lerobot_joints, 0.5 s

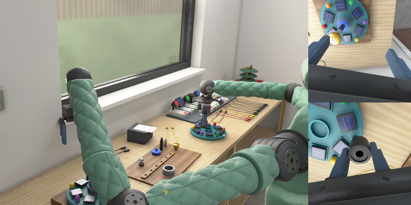R joints 89 41 -86 103 90 -93 12, 777 -142 110, 0 0 -100, -77 64 0, 39. L joints -19 88 46 104 94 -116 14, 546 715 310, 0 0 -100, 0 100 0, 110. Torso joints 552. Base. Camera -465 1154 804, 76 -57 -31, -59 -81 4
{"right_j1.pos": 88.7, "right_j2.pos": 40.9, "right_j3.pos": -86.0, "right_j4.pos": 103.1, "right_j5.pos": 89.5, "right_j6.pos": -92.9, "right_j7.pos": 11.9, "right_grip.pos": 36, "left_j1.pos": -18.7, "left_j2.pos": 87.6, "left_j3.pos": 45.7, "left_j4.pos": 104.4, "left_j5.pos": 94.5, "left_j6.pos": -116.4, "left_j7.pos": 14.2, "left_grip.pos": 100, "t1.pos": 552.1, "forward.pos": 0.0, "left.pos": 0.0, "turn_left.pos": 0.0}

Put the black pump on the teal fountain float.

{"right_j1.pos": 87.1, "right_j2.pos": 45.3, "right_j3.pos": -87.0, "right_j4.pos": 97.4, "right_j5.pos": 87.7, "right_j6.pos": -90.8, "right_j7.pos": 1.9, "right_grip.pos": 30, "left_j1.pos": -18.6, "left_j2.pos": 87.6, "left_j3.pos": 45.7, "left_j4.pos": 104.3, "left_j5.pos": 94.5, "left_j6.pos": -116.5, "left_j7.pos": 14.1, "left_grip.pos": 100, "t1.pos": 551.0, "forward.pos": 0.0, "left.pos": 0.0, "turn_left.pos": 0.0}
